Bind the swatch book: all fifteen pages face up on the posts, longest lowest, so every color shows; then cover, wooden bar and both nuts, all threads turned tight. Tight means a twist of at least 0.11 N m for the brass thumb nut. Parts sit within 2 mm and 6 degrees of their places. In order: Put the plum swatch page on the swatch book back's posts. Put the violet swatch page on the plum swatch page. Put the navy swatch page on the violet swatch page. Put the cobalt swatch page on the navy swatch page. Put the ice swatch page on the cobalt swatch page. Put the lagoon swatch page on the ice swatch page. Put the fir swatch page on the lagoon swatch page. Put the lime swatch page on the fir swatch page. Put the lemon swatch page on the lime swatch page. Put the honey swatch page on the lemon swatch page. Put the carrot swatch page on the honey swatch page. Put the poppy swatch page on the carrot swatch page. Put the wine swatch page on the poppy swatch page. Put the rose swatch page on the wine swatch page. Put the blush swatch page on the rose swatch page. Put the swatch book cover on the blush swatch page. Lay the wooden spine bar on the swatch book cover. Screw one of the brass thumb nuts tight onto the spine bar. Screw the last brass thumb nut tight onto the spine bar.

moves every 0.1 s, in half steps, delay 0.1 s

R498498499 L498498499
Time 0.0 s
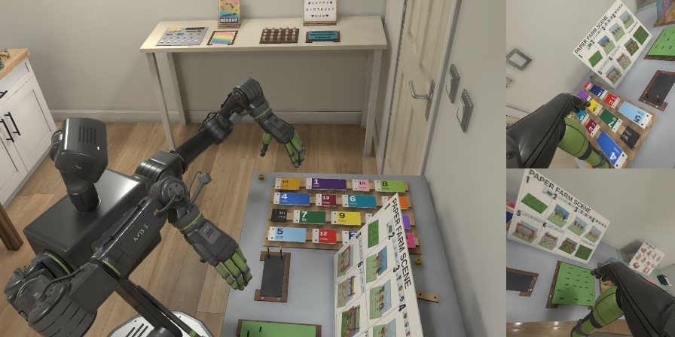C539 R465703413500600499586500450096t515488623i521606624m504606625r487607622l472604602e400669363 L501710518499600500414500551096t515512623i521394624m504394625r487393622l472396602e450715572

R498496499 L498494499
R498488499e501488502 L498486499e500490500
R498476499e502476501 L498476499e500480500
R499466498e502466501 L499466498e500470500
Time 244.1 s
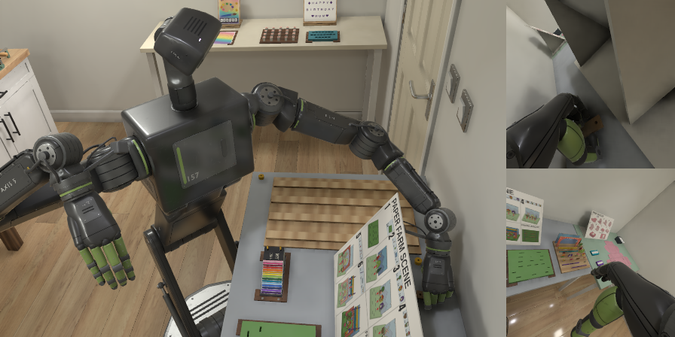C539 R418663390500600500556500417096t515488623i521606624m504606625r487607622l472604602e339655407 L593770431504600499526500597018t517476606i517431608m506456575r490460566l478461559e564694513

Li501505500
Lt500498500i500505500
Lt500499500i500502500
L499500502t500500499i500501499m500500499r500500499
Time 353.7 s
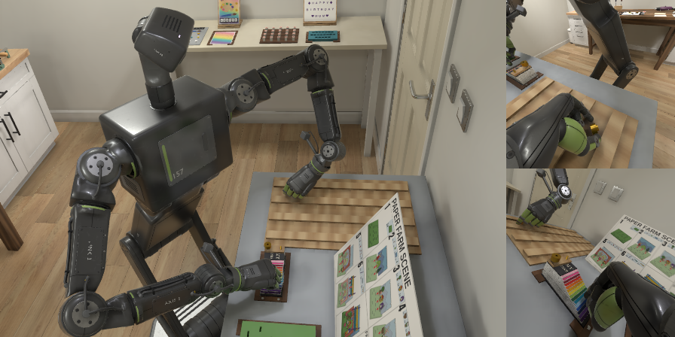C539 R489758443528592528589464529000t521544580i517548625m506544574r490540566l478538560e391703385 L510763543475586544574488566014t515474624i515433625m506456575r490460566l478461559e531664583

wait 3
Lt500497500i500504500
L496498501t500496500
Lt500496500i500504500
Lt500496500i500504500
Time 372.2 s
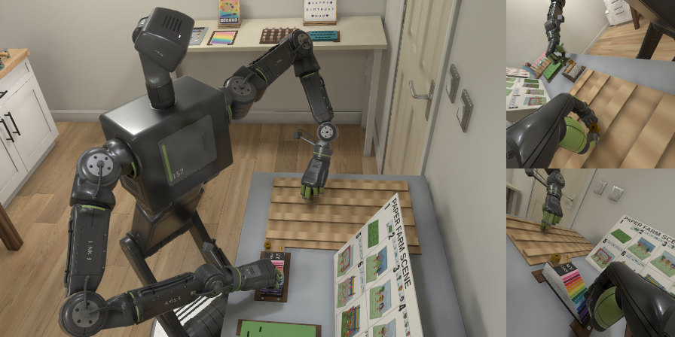C539 R489758444528592528589464529000t521544580i517548625m506544574r490540566l478538560e391703385 L525760530500600500550500587014t515470624i523440625m506442625r490459558l479460553e519655593

L489464478r500499499l500499499
L482464462
L476466442
L471468432r499499499l500499499
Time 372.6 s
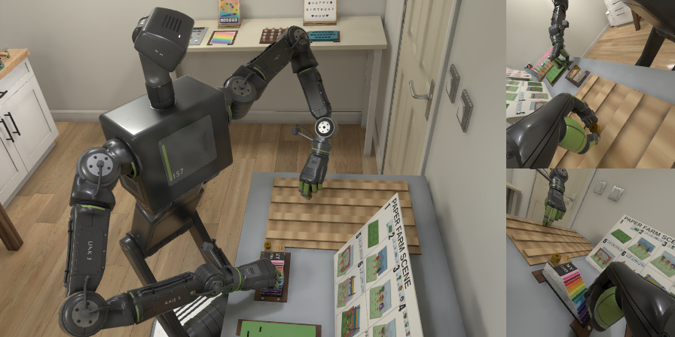C539 R489758444528592528589464529000t521544580i517548625m506544574r490540566l478538560e391703385 L523754527500600500550500587014t515470624i523440625m506442625r490459557l478459552e517653594

L469470426500502500500
L468474422
L465480421
L465486419
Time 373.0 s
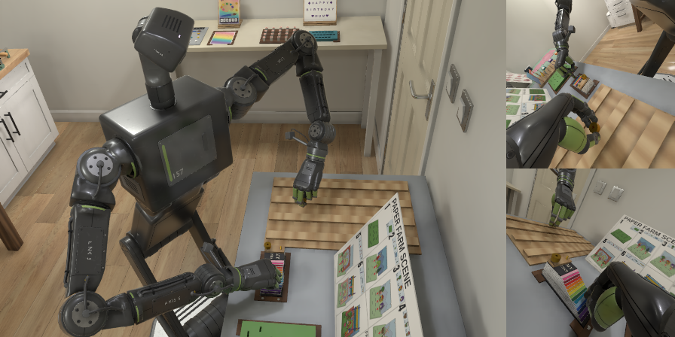C539 R489758443528592528589464529000t521544580i517548625m506544574r490540566l478538560e391703385 L517747509500600500551500586014t515470624i523440625m506442625r490458556l478458551e524656590

L465490419
L464494417500498500500
L464496417
L465496419
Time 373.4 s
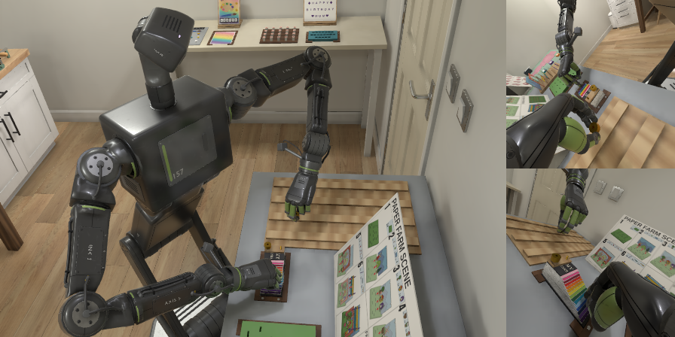C539 R489758444528592528589464529000t521544580i517548625m506544574r490540566l478538560e391703385 L509745492500600500551500586014t515470624i523440625m506442625r490458556l478458551e534666579

L465498421e541548423
L469498428e533542425
L474500441e524534434
L479502458e514526452
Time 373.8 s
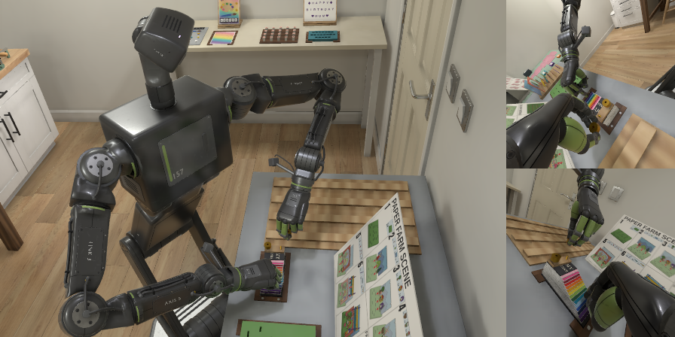C539 R489758443528592528589464529000t521544580i517548625m506544574r490540566l478538560e391703386 L503745475500600500551500586014t515470624i523440625m506442625r490458556l478458551e543678562

L487502477e508514470
L493500492
L498500499t502490498i500505499m499503499r500499500
hold
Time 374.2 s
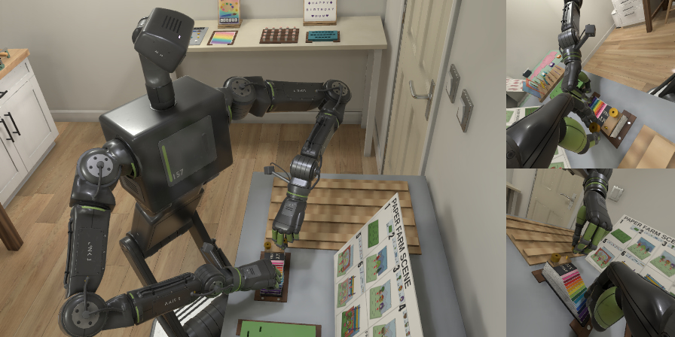C539 R489758443528592528589464529000t521544580i517548625m506544574r490540566l478538560e391703386 L500746468500600501551500586014t515470624i523440625m506442625r490458556l478458551e545681555

L498498501
hold
Lt502492498i498507498
hold
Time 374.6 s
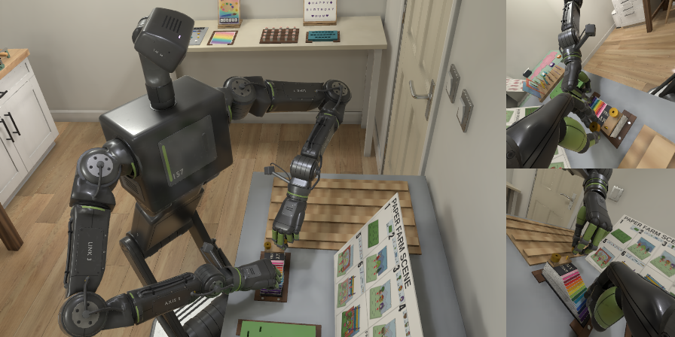C539 R489758443528592528589464529000t521544580i517548625m506544574r490540566l478538560e391703386 L500746468500600500551500586013t515469625i525439626m506442625r490457556l478458551e545681555

hold
hold
hold
hold
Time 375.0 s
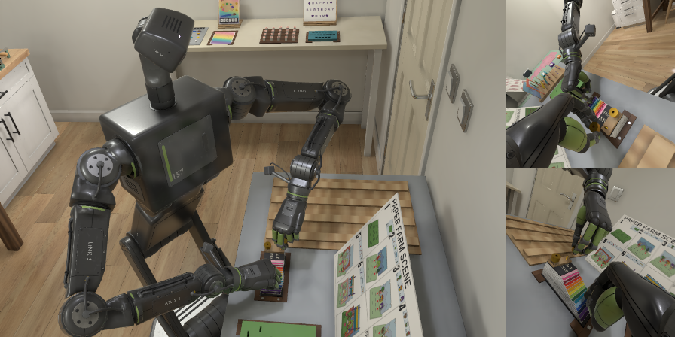C539 R489758443528592528589464529000t521544580i517548625m506544574r490540566l478538560e391703386 L500746468500600500551500586013t516469625i524439626m506442625r490457556l478458551e545681555

L491502505t500492497m500502499
L486506509
L486506510
L490506507
L491506505
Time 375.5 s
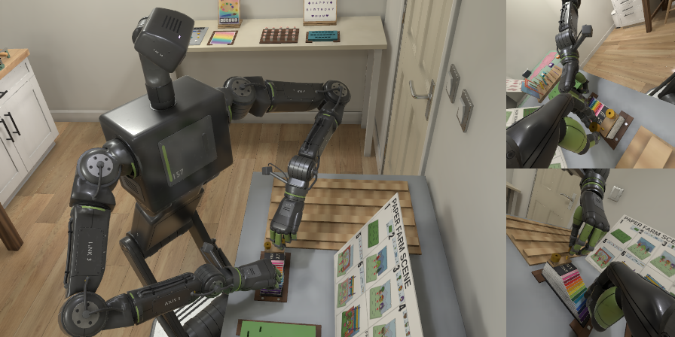C539 R489758443528592528589464529000t521544580i517548625m506544574r490540566l478538560e391703386 L498747470500600500551500586013t515469624i524440626m506442625r490457556l478458551e544682556

L494504502
L496502501
L498502501
L498502501
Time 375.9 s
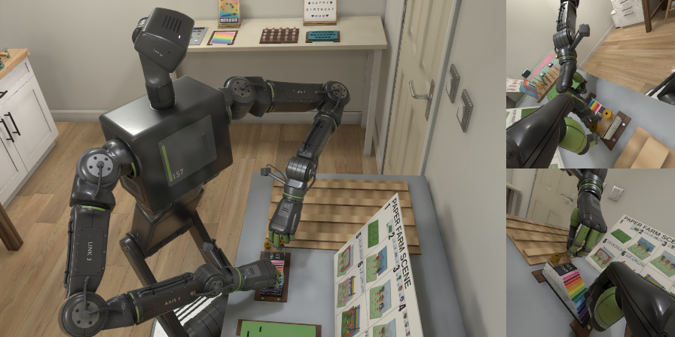C539 R489758443528592528589464529000t521544580i517548625m506544574r490540566l478538560e391703386 L497748470500600500551500586013t515469624i524440626m506442625r490457556l478458551e544683556

hold
hold
hold
L498500501
L498502501
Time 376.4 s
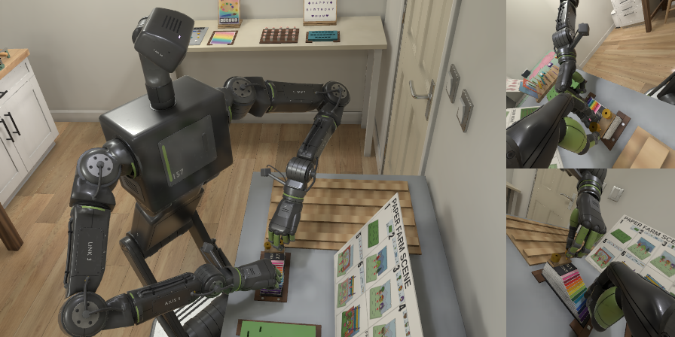C539 R489758443528592528589464529000t521544580i517548625m506544574r490540566l478538560e391703386 L497749470500600500551500586013t515469624i524440626m506442625r490457556l478458551e544683556

L498506501
L498506501
L498506501
L498506501
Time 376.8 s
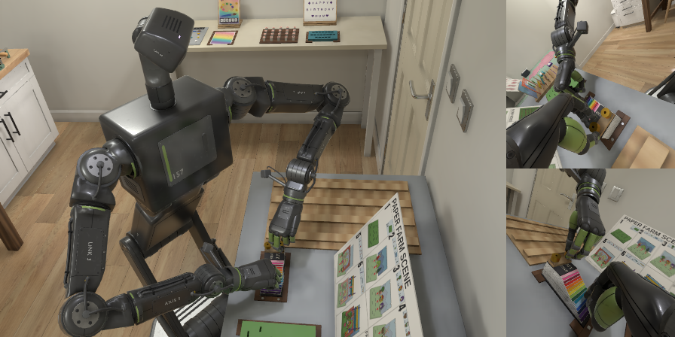C539 R489758443528592528589464529000t521544580i517548625m506544574r490540566l478538560e391703386 L497750470500600500551500586013t515469624i524440626m506442625r490457556l478458551e544684555

L498506501
L498498501
hold
hold
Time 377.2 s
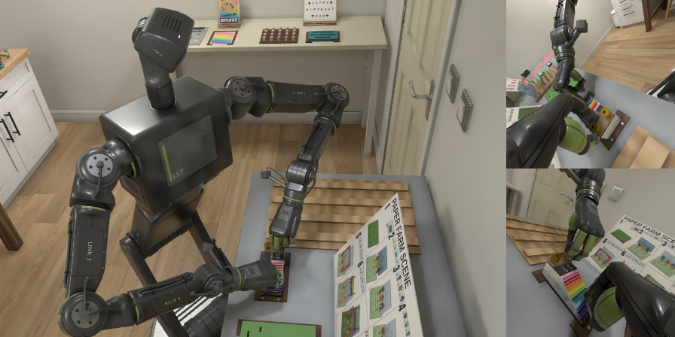C539 R489758443528592528589464529000t521544580i517548625m506544574r490540566l478538560e391703386 L497751470500600500551500586014t515469624i524440626m506442625r490457556l478458551e544684555

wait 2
Lt501491498i499507497m501501500
hold
Lt502489497i499508497m500502499
Lm500503499
L498498501500510500500
L496498501500528500500
L496498501500552500500
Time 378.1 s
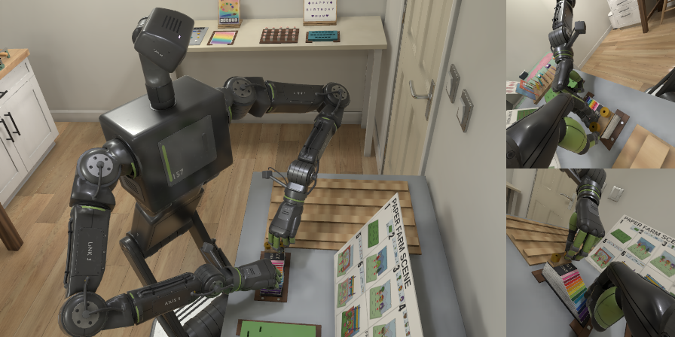C539 R489758443528592528589464529000t521544580i517548625m506544574r490540566l478538560e391703386 L497751470500600500556500583013t515469624i525440625m506442625r490457556l478458551e544684555

L496498501502570499500e519486452
L496500499502582499500
L496500499500594500500
L496498499500606500500t501488497i498509497
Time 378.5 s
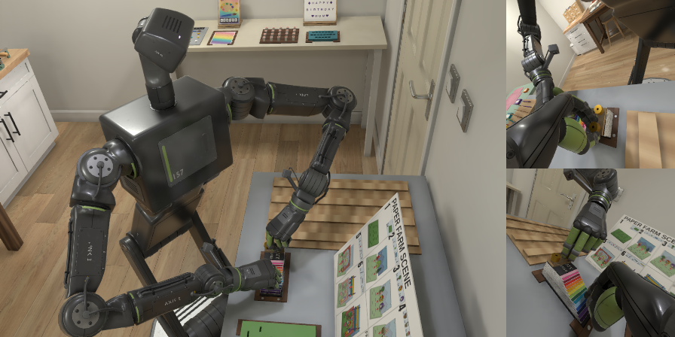C539 R489758443528592528589464529000t521544580i517548625m506544574r490540566l478538560e391703386 L497751470500600501590500543013t515469624i525440625m506442625r490457556l478458551e547682545

L496498499500612500500t501486496i497510497m500503499
L494498500500614500500t502484495i497511496m500504498e498506390
L494498500502614499500
L496498499501612498500
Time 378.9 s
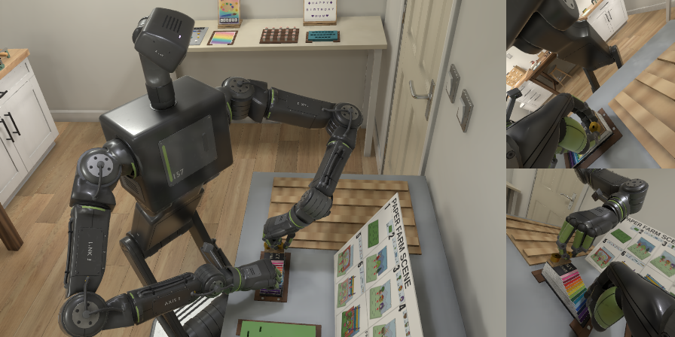C539 R489758443528592528589464529000t521544580i517548625m506544574r490540566l478538560e391703386 L496751470499600500592500462013t516469624i524440626m506443625r490457556l478458551e548684525

L496500501499614498500e480488395
L496500501499614498500
L496498501501612498500e474484414
L494498502499612498500e471472419
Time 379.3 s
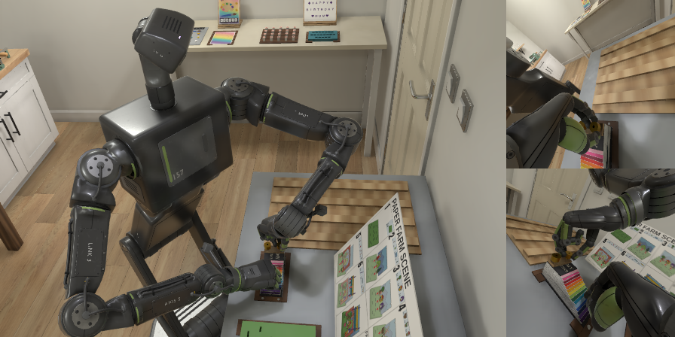C539 R489759443528592528589464529000t521544580i517548625m506544574r490540566l478538560e391703386 L496751470500600500532500405012t516469624i524440625m506443624r490457556l478458551e544683503

L496498501499614498500e473458425
L496500501500614500500t500484495i498512496m500503499e468442424
L498500501500614500500e467446435
L498500501500610500500
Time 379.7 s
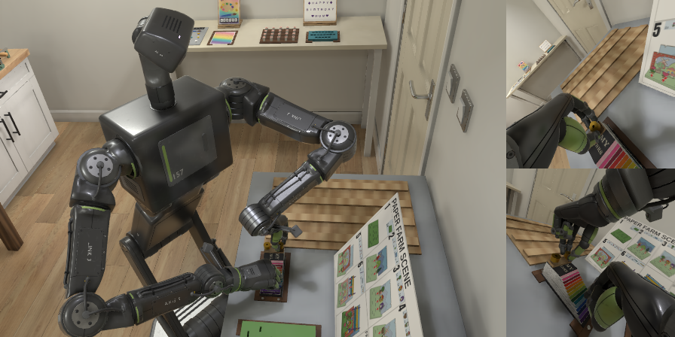C539 R489758443528592528589464529000t521544580i517548625m506544574r490540566l478538560e391703386 L496751471500600501460501408012t516468624i524439626m506443625r490457556l478458551e538674487

L496500501498588501500
L496500501498560501500
L496500501498530501500
L496500501498510501500
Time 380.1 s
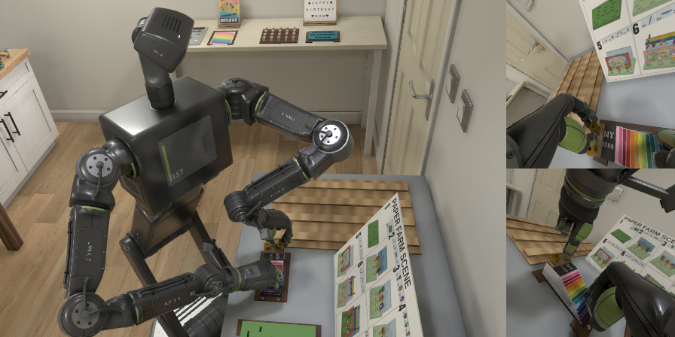C539 R489758443528592528589464529000t521544580i517548625m506544574r490540566l478538560e391703386 L496751471500600501412501453012t515468624i524439626m507442625r490457556l478458551e534668480

Lt500486496i498513495m499505498
hold
Lt500489497i498511497m500504499
L496500499499490502500t501495499i499504499m500501500
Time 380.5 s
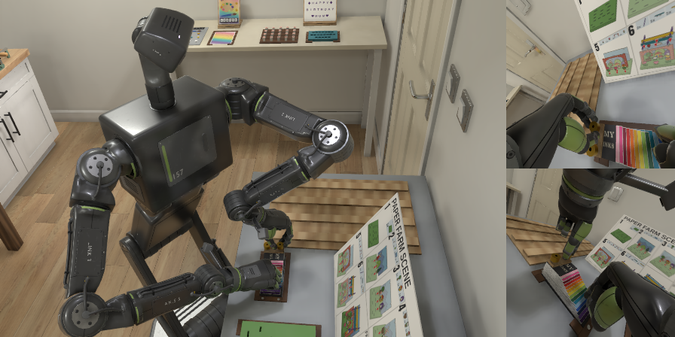C539 R489758443528592528589464529000t521544580i517548625m506544574r490540566l478538560e391703386 L496751471501600501411501455012t515468624i524439625m506442625r490457556l478458551e534668479

L498500499497474503500t501501500i500499500m501499500
L498500499496448501500t501503500i500497500m500497500
L498500499498426501500t501505500i500495500m500496500
L498500501499408502500m500497499
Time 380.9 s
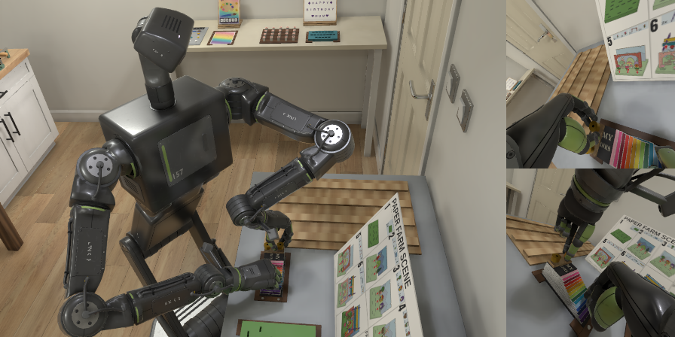C539 R489758443528592528589464529000t521544580i517548625m506544574r490540566l478538560e391703386 L496751471500600500427500432018t515470624i524436626m507438626r490457556l478458551e535669481

L498498501498400501500t500501500e524516539
L501492502498396501500i500498500m500496500r500501502l500501501
L501488502498396501500i500499499r500502503l501502504
L501486502499396502500t500501500r500503504l501503504e532504563
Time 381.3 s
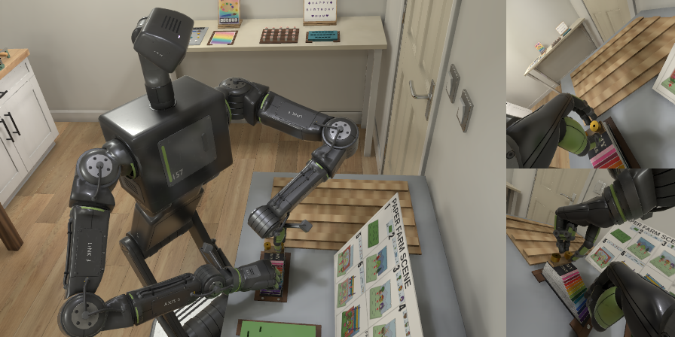C539 R489758443528592528589464528000t521544580i517548625m506544574r490540566l478538560e391703386 L496750470500600500494500400024t516472624i524433626m506435625r490458557l478459551e540673489

L501486502499396502500i500501500r500501506l501501505e532500572
L501490502498396501500r500500504e531502580
L501496504500396500500r500500504l500500502e526506586
L501498502500396500500l500500502
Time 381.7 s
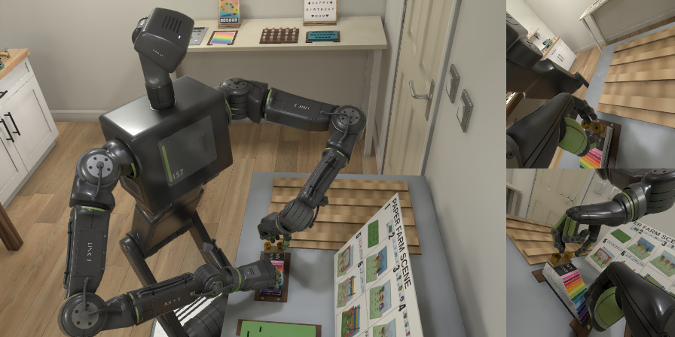C539 R489758443528592528589464529000t521544580i517548625m506544574r490540566l478538560e391703386 L496748470500600500566500425025t515473624i524433626m506433625r490459563l478460557e547674505

L501500502498396501500r500500502
L499498504498398501500r500500502l501500502e512496599
L499498502498398501500
L498498501498396501500
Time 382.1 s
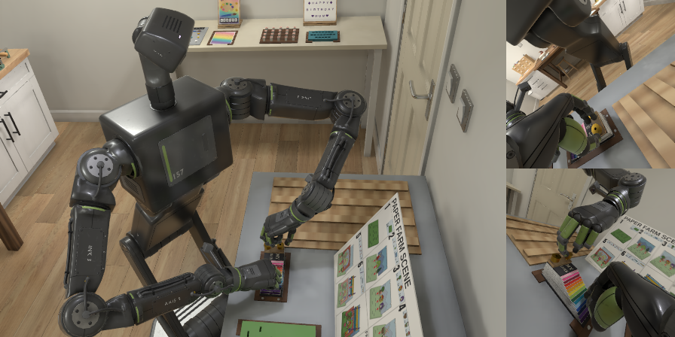C539 R489758443528592528589464529000t521544580i517548625m506544574r490540566l478538560e391703386 L497748470500600500600500494025t515473624i524433626m506433625r490459566l479461559e550675526

L499500502498396501500e493490588
L499502502498406501500
L498502501498418501500e487510559
L496506501498434501500
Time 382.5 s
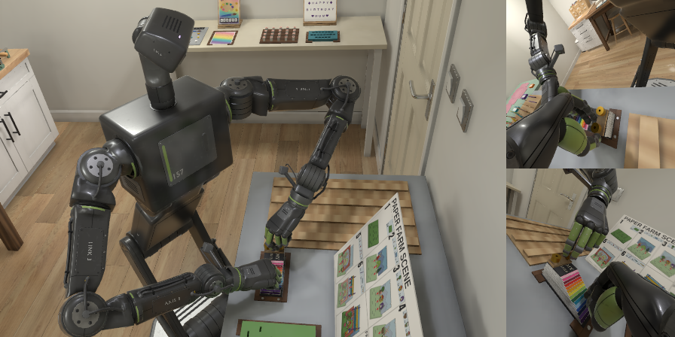C539 R489758444528592528589464529000t521544580i517548625m506544574r490540566l478538560e391703386 L497749470500600500583500556025t515473624i524433626m506433625r490460566l479461559e549673544

L498508501500456500500
L498508499500476500500
L500508500
hold
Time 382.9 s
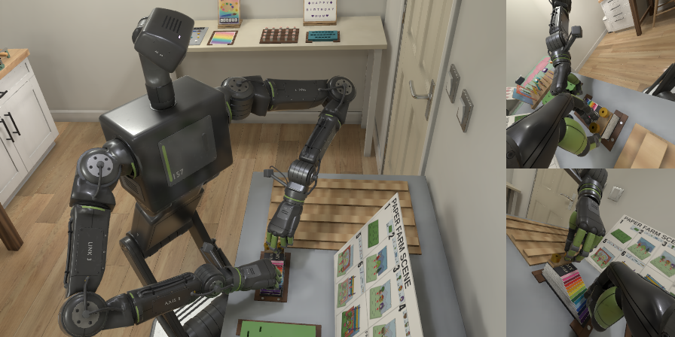C539 R489758443528592528589464529000t521544580i517548625m506544574r490540566l478538560e391703385 L497751470500600500557500582025t515473624i524433626m506433625r490460566l479461559e547676550

hold
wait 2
Lt500499501i500504500m500503500
Lt500496501i500506500m500505500
Lt500496500i500507500m500506500
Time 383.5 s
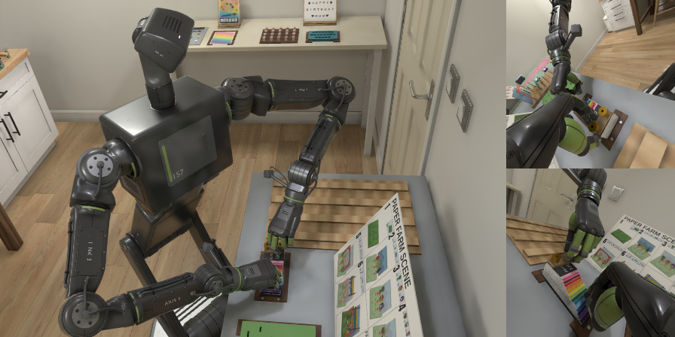C539 R489758443528592528589464529000t521544580i517548625m506544574r490540566l478538560e391703386 L497751471500600500557500582023t515473625i524435626m506435626r490460566l479461559e547677551

Lt500494500i500507500m500506500
Lt499494499i499501499m500501499
Lt500497499i499503499m500502499
Lt501491497i498506498m500505498r500500498l500500499
Lt501485495i498510497m499508497r500500497l500500497
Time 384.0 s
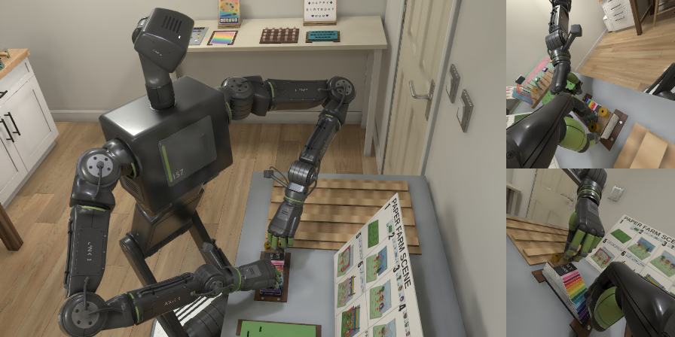C539 R489758443528592528589464529000t521544580i517548625m506544574r490540566l478538560e391703385 L497751471500600500557500582015t515469625i524439626m506438626r490460566l479461559e547677551

Lt502483494i498510496m499509496
L496498499500512500500t501483494i499510496m499509496r500500497l501499497
L496498499500530500500r500500497
L498498499500550500500m500508497l501499498
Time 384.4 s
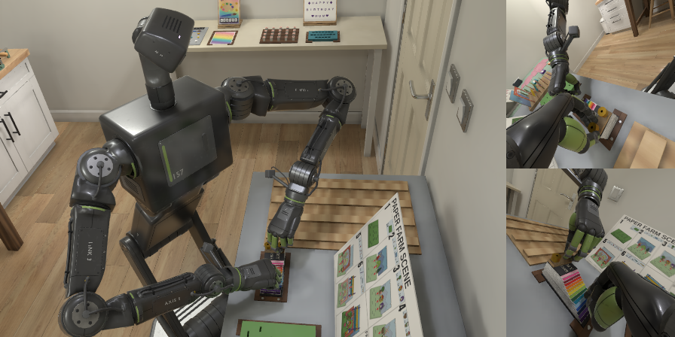C539 R489758443528592528589464529000t521544580i517548625m506544574r490540566l478538560e391703385 L497751471500600500563500578012t516468624i524442625m505440625r490460562l479460556e547676550

L498498499500566500500i498508498r500500497l500500498
L498498499500574500500
L496498499502586499500r500499497l500500498
L496498499501602498500
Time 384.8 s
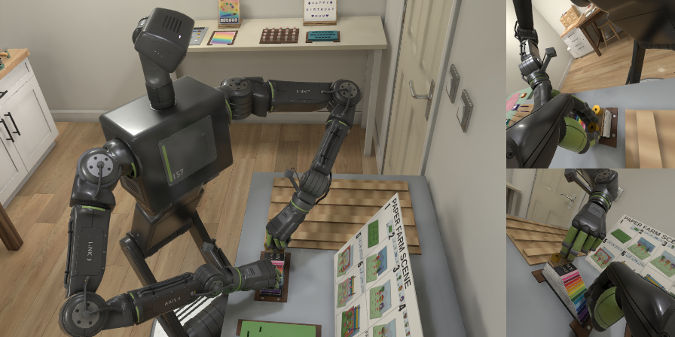C539 R489758443528592528589464529000t521544580i517548625m506544574r490540566l478538560e391703386 L497751470500600500592500539012t516468624i524442626m506440625r490460559l479460554e550674541

L496498499500612500500
L496498499500614500500r500499498l500499499
L496498499502614499500e487500389
L494500500501612498500
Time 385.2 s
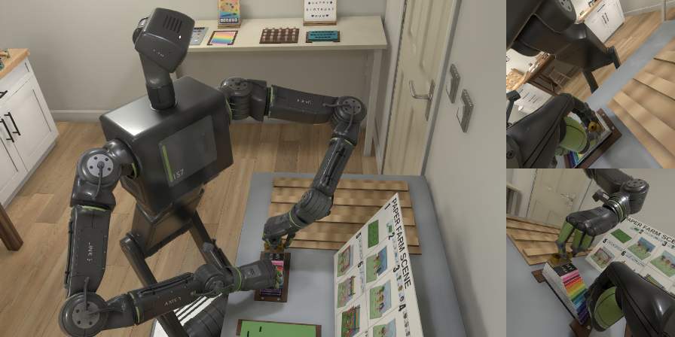C539 R489758443528592528589464529000t521544580i517548625m506544574r490540566l478538560e391703386 L497751470499600499595500469012t516468624i524441626m505441625r490459557l479459552e550677522

L496500501501590498500i498510496m501506497r499499499l500499499
L496500501501562498500
L498500501499544498500
L499500502499540498500e487496464
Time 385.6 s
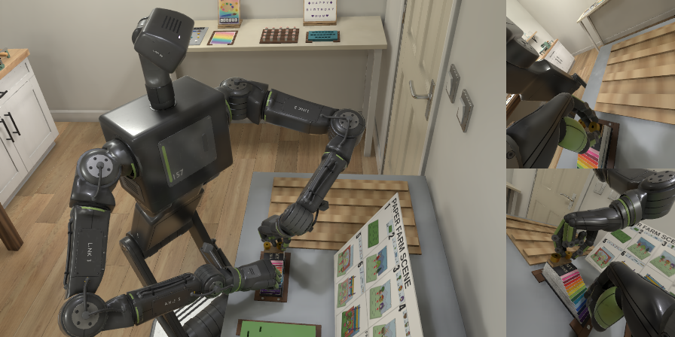C539 R489758443528592528589464529000t521544580i517548625m506544574r490540566l478538560e391703386 L496751470499600500553500415012t517468624i525441626m507441625r490457556l478458551e546676504

L499500502499538498500
L498498501499538498500t499483495
L498500501499560498500t498485495i497509497m499505498
L496500501500590500500t498483495i497510497m499506498e474488443
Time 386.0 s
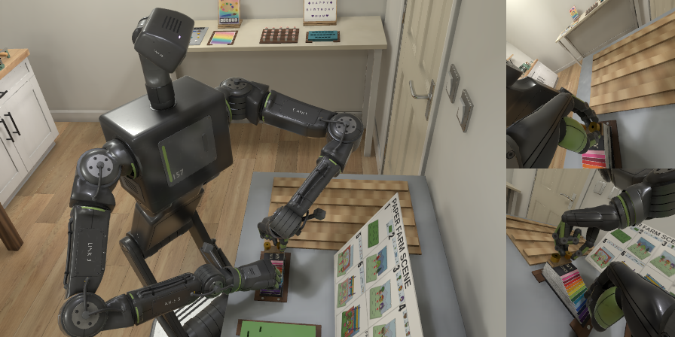C539 R489758443528592528589464529000t521544580i517548625m506544574r490540566l478538560e391703386 L496751470500600500525500403012t516468624i525441626m507441625r489457556l478458551e544676498

L496498501502608499500
L496498501501612498500
L496500501499614498500e470478451
L496500501499612498500
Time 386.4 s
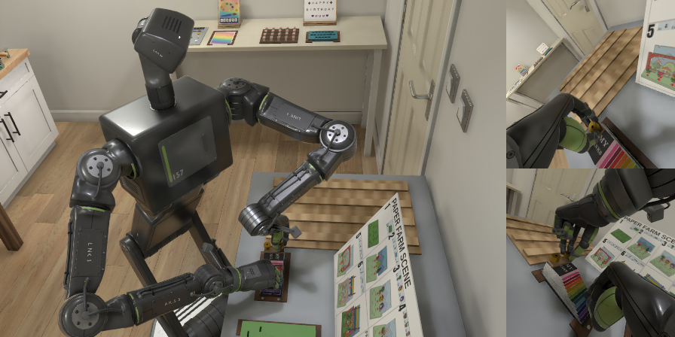C539 R489758443528592528589464529000t521544580i517548625m506544574r490540566l478538560e391703386 L496751471500600501448500415012t515467624i524440626m506440625r489457556l478458551e538673486

L496500501500592500500
L496500501500564500500
L496500501498534501500
L496498501498514501500
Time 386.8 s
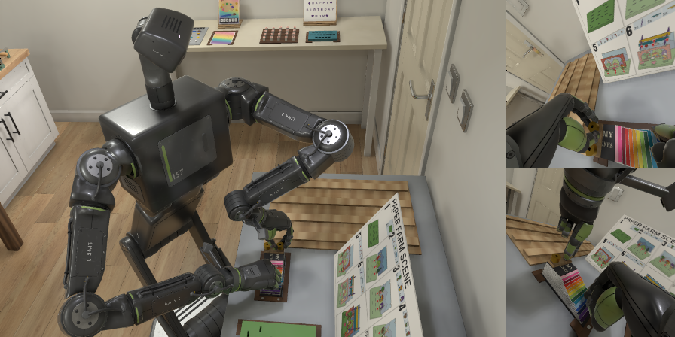C539 R489758443528592528589464529000t521544580i517548625m506544574r490540566l478538560e391703386 L497752471500600501409501459012t515467624i524440626m506440625r489457556l478458551e534668479

hold
hold
L498500501498486501500t501486495
L500500500498472501500t500494498i499505498m500503498
